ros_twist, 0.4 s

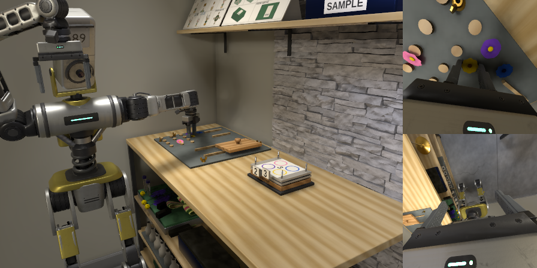R 337 -52 452, 0 0 -100, 0 -100 0, 110. L -300 629 24, 0 0 -100, -45 89 0, 37. Base. Camera 1311 -124 571, -85 43 -29, 46 89 -4

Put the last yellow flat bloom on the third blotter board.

right_twist: {linear: {x: 0.000, y: 0.000, z: 0.000}, angular: {x: 0.00, y: 0.00, z: 0.00}}
right_gripper: {position: 0.110}
left_twist: {linear: {x: 0.027, y: 0.001, z: 0.082}, angular: {x: 0.00, y: 0.00, z: -0.02}}
left_gripper: {position: 0.035}
cmd_vel: {linear: {x: 0.000, y: 0.000}, angular: {z: 0.000}}
